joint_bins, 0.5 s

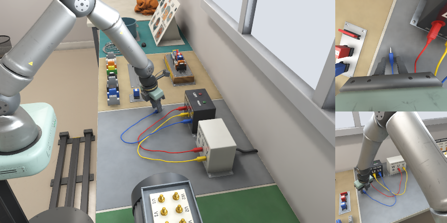R joints -16 42 6 107 -9 16 2, 556 207 28, 23 12 -97, 44 -90 0, 30. Torso joints 528. Base. Camera 405 -787 753, 16 79 -60, 98 -19 0

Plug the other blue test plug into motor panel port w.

126 133 126 126 128 124 129 69 128 128 128 128
